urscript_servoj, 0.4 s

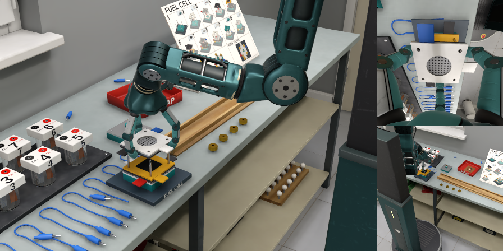R joints -33 -1 106 -35 -84 -122, 386 123 111, 0 0 -100, -88 48 0, 94, tips 0 -61 153, 48 28 152, -43 25 153. Torso joints 818. Base. Camera -341 933 744, 53 -70 -48, -80 -60 0
servoj([-0.5724, -0.0219, 1.8459, -0.6044, -1.4634, -2.1211])
rq_move(92)
set_thumb([0.000, -0.061, 0.153])
set_index([0.048, 0.028, 0.152])
set_middle([-0.043, 0.025, 0.153])
set_torso([0.818])
set_base([0.000, 0.000, 0.0000])

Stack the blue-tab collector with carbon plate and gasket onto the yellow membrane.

servoj([-0.5746, -0.0313, 1.8404, -0.6029, -1.4475, -2.1177])
rq_move(118)
set_thumb([0.000, -0.048, 0.152])
set_index([0.035, 0.016, 0.151])
set_middle([-0.035, 0.021, 0.152])
